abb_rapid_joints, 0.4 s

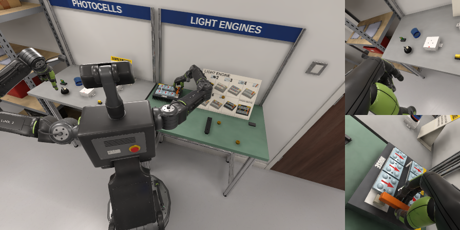R joints 84 58 -89 53 124 -69 -71, 561 -425 77, 0 0 -100, 53 85 0, 8, tips 14 37 124, 24 59 124, 6 60 124, -10 43 56, -22 42 51. L joints 144 74 -104 123 89 -99 63, 380 331 334, -1 0 -100, -95 -32 1, 36, tips 15 -12 124, 15 -82 125, 6 -43 74, -10 -40 66, -22 -39 59. Torso joints 421. Base. Camera -484 -85 870, 68 -20 -70, -23 -97 5
T_ROB_R: MoveAbsJ [83.9,57.5,-88.8,52.8,124.3,-69.5,-70.7], vmax, fine, tool0;
T_ROB_R: g_MoveTo 7.9;
T_ROB_R: Set_thumb [13.7,36.8,123.8];
T_ROB_R: Set_index [23.9,59.0,124.2];
T_ROB_R: Set_middle [6.2,60.5,123.9];
T_ROB_R: Set_ring [-10.5,42.6,56.0];
T_ROB_R: Set_little [-22.2,41.8,51.1];
T_ROB_L: MoveAbsJ [144.1,73.7,-103.9,122.5,89.3,-98.8,62.7], vmax, fine, tool0;
T_ROB_L: g_MoveTo 35.9;
T_ROB_L: Set_thumb [14.7,-11.6,124.3];
T_ROB_L: Set_index [14.9,-81.6,125.5];
T_ROB_L: Set_middle [6.2,-43.5,74.0];
T_ROB_L: Set_ring [-9.9,-39.8,65.8];
T_ROB_L: Set_little [-21.5,-38.8,59.5];
Set_torso [421.1];
Set_base [0.0,0.0,0.0];

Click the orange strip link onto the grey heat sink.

T_ROB_R: MoveAbsJ [83.7,60.2,-90.1,58.3,123.8,-64.2,-70.7], vmax, fine, tool0;
T_ROB_R: g_MoveTo 0.0;
T_ROB_R: Set_thumb [19.1,68.7,108.4];
T_ROB_R: Set_index [21.1,43.9,118.1];
T_ROB_R: Set_middle [5.7,46.8,117.6];
T_ROB_R: Set_ring [-10.7,42.7,55.6];
T_ROB_R: Set_little [-21.6,41.5,51.1];
T_ROB_L: MoveAbsJ [143.9,74.1,-104.1,123.0,89.0,-98.5,62.9], vmax, fine, tool0;
T_ROB_L: g_MoveTo 36.1;
T_ROB_L: Set_index [15.0,-81.4,125.5];
T_ROB_L: Set_middle [6.2,-43.9,74.2];
T_ROB_L: Set_ring [-9.9,-39.8,65.7];
T_ROB_L: Set_little [-21.3,-38.8,59.6];
Set_torso [424.6];
